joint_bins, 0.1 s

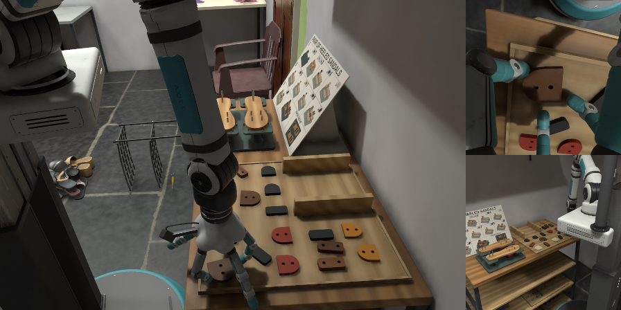R joints 43 51 118 0 11 -79, 364 -279 832, 0 0 -100, 81 59 0, 65, tips 0 -40 142, 113 -37 129, 24 33 143, -24 33 143, -113 -36 129. Torso joints 815. Base. Camera 297 -762 1442, 17 81 -56, 97 -24 -4

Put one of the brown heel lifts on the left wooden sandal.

128 131 127 128 126 128 105 128 128 128 128 128 128 127 128 127 128 127 127 128 128 128 128 128 128 128
